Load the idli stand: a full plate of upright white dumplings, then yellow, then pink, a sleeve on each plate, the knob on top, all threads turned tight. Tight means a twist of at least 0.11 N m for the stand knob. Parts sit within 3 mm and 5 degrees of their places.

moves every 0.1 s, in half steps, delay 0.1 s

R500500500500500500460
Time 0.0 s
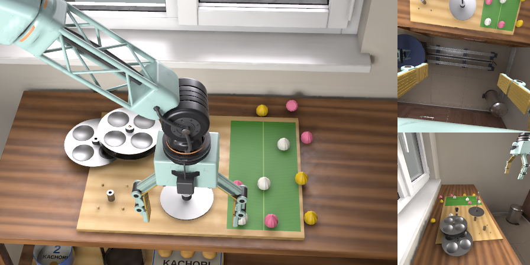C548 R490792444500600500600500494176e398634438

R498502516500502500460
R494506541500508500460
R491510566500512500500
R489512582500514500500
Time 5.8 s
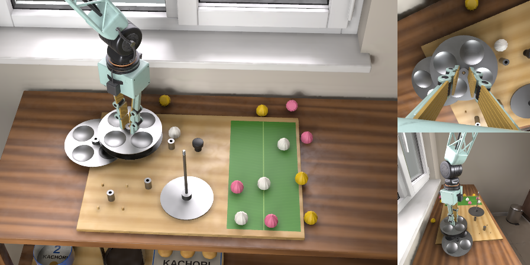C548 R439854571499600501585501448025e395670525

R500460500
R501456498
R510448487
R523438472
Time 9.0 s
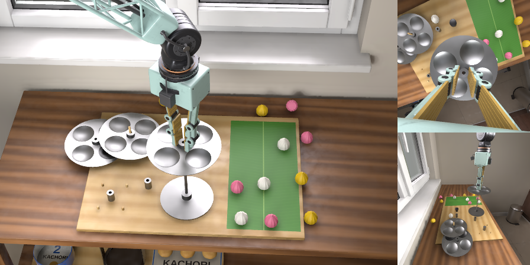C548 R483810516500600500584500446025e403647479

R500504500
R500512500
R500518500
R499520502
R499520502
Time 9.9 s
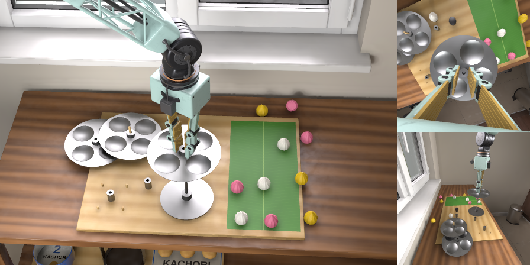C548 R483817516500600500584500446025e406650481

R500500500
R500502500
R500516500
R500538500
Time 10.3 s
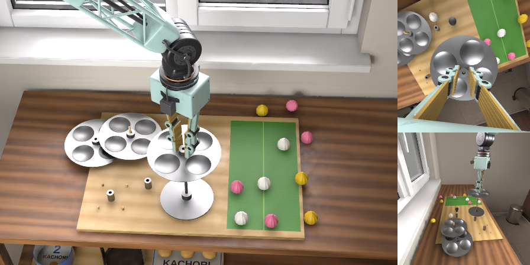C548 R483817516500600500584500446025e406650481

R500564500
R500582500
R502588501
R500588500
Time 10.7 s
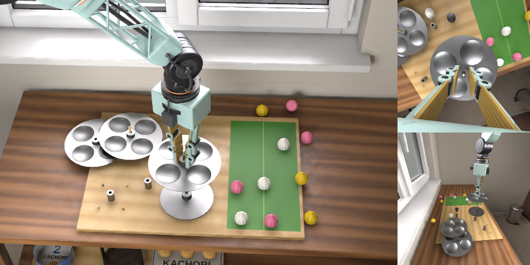C548 R483829516499600500584500446025e412657483

R498588499
R500584500
R500572500
R500554500
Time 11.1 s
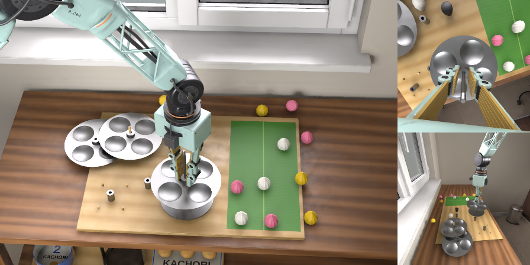C548 R483849516499600500584500446025e420669487

R500534500
R500518500501500498521
hold
hold
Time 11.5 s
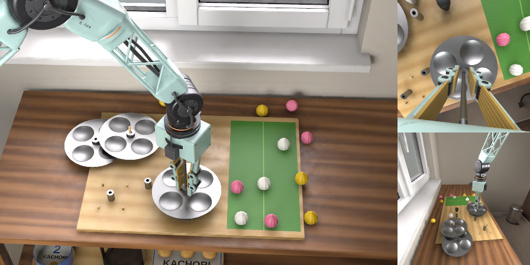C548 R483858516500600500584500446025e424674489

hold
hold
hold
R500482500
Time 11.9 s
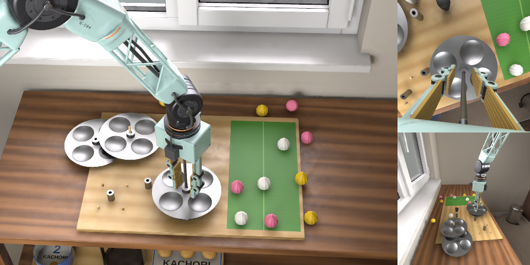C548 R483858516500600500584500446046e424674489

R502464504500500500508
R514454525
R530458547
R543468542499498502500
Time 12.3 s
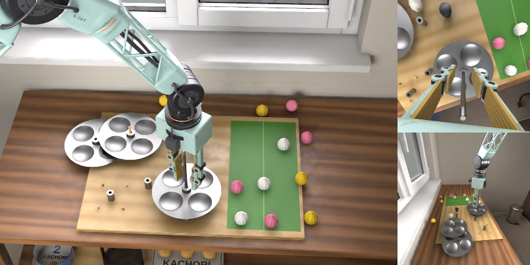C548 R485850520500600501584500446051e421671489

R550478517499496502500
R562488484500494500500
R574494458501492498500
R581502436501492498500
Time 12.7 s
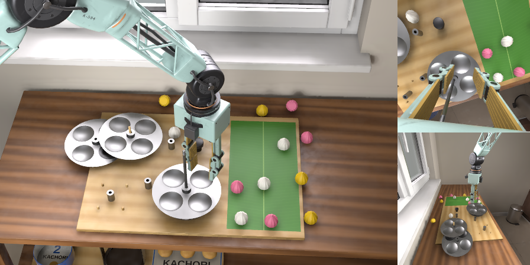C548 R497846522499600499586500449054e423674489

R580514427501492498500
R574524425501492498500
R567532428502492497500
R554542438501492496500
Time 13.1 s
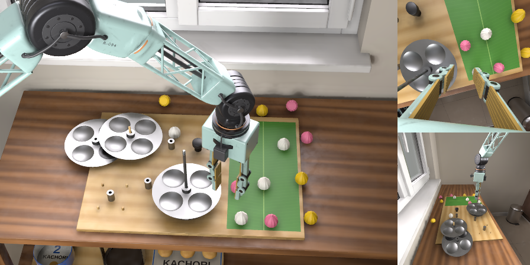C548 R513849506498600500589502455054e433682479

R539544454498494496500
R521528476
hold
hold
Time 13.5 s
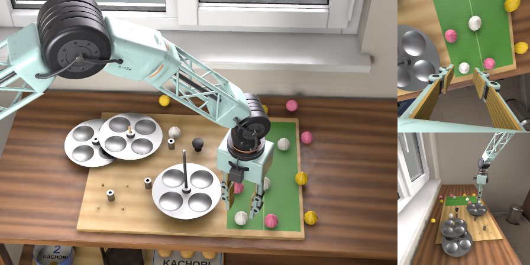C548 R520856498499600500591501458054e439690473

R499500502500500497500
hold
hold
R500522500
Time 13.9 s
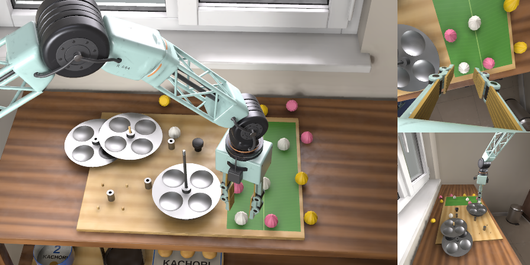C548 R520856498500600500591500458054e439689473

R500546500500500500486
R500556500
R500542500
R500522500
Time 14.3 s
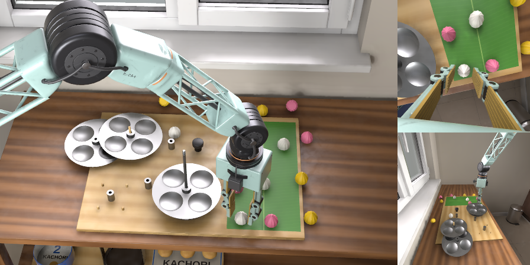C548 R520865498499600500591500458043e442694474

hold
hold
hold
hold
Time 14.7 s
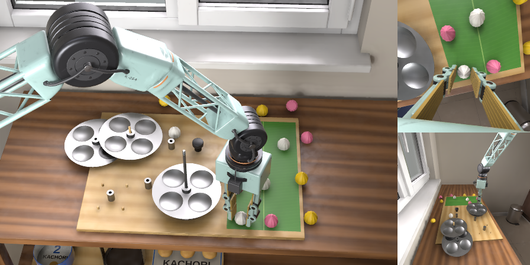C548 R520867498500600500591500458040e442696474

R500500500500500500497
hold
hold
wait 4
R500482500
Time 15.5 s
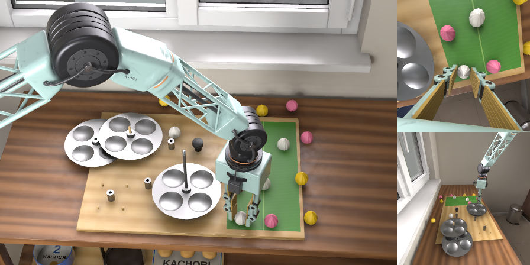C548 R520867498500600500591500458037e442696474

R497462500
R480446503500496500500
R460442507500494500500
R437440510500492500500
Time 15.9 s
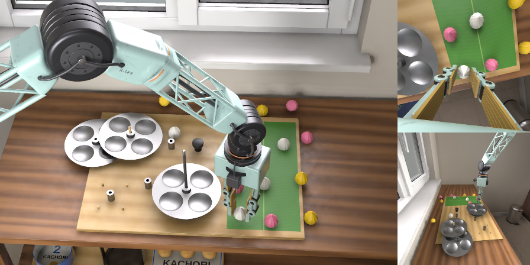C548 R519860498500600500591500459037e440690474

R423442512499492502500
R414456515498490503500
R404472518499488504500
R401488518499488504500
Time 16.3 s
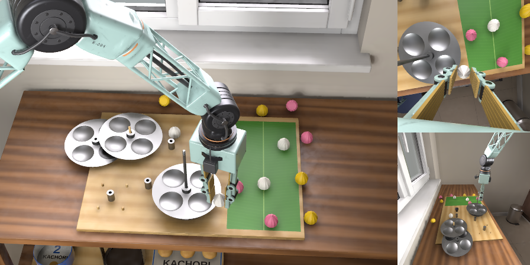C548 R503848501502600500594498465037e429674476

R403498519499488504500
R411512518499490504500
R421522515499490504500
R436530515499492504500
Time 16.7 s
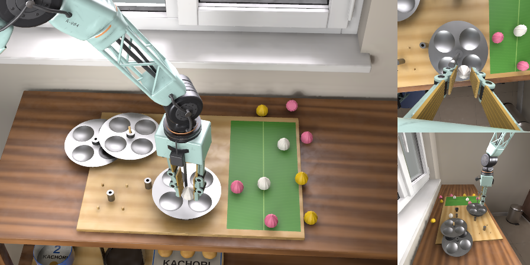C548 R483847505502600500596498473037e420665480

R454534511499494504500
R476524505
R493508502500498503500
hold
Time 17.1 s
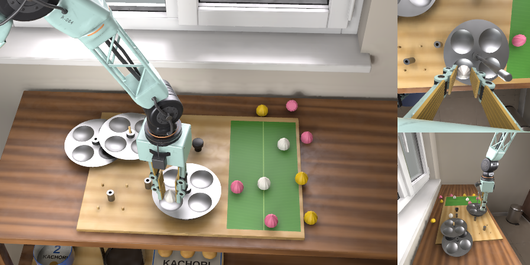C548 R472853507501600500597499477037e419665484

hold
hold
hold
R500514500
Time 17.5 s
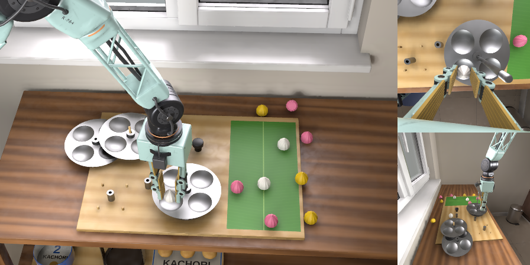C548 R472853507500600500598500478037e419666484

R498526499
R500526500
R500514500500500500517
R500504500
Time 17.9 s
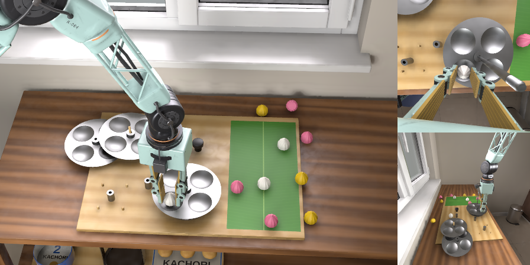C548 R472857507500600500598500478037e421669485

R500502500
hold
hold
hold
R500480500
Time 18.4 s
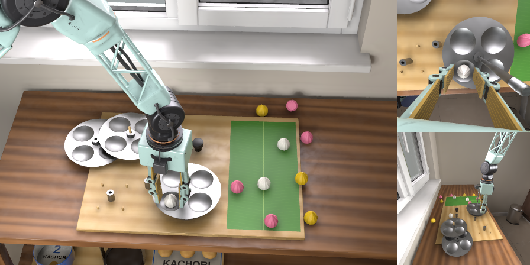C548 R472858507500600500598500478054e422669485

R500460500
R502448497500496500500
R512452494500492500500
R537458490500488500500
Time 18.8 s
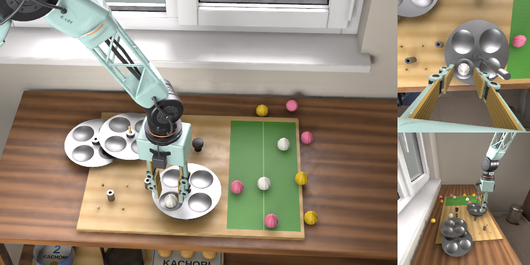C548 R472851507500600500598500479054e418664483

R560464487500486503500
R583478493500484503500
R598488496500484500500
R605496507498484499500
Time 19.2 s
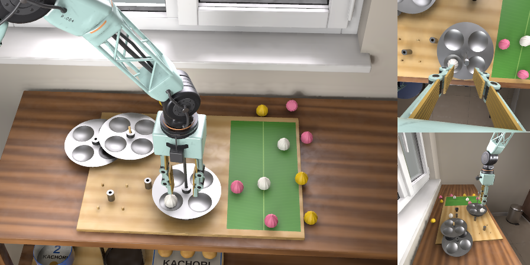C548 R484843505499600500599501489054e420663479

R608502516500486497500
R607508531500486497500
R603514543501488496500
R598520553501488496500
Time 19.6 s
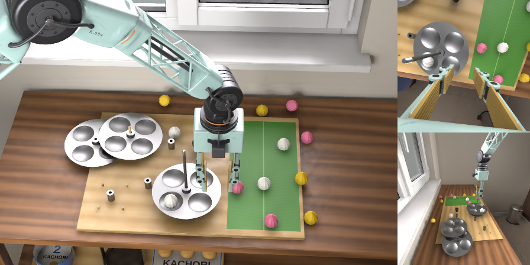C548 R507843508498600500600502500054e429676479

R592526557501490496500
R587534558502490494500
R578542556502492494500
R564546548502494494500
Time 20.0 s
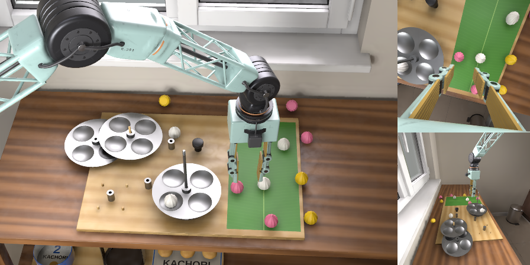C548 R527847519497600499600503508054e438696485

R547548538502494494500
R526532522
hold
hold
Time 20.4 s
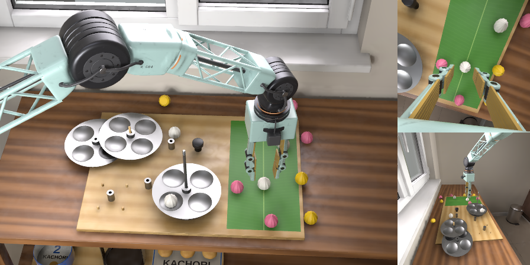C548 R537856527498600499599502513054e444713489

hold
R499526502
R499548502501500498486
R499556502
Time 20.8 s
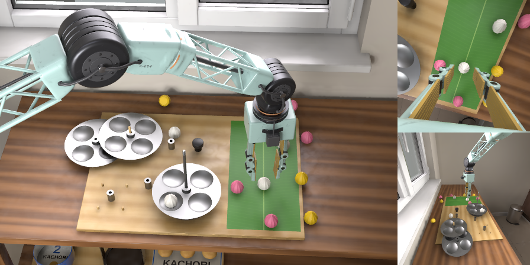C548 R537857527500600500599500513054e444712489

R500542500
R502522501
hold
R500498500
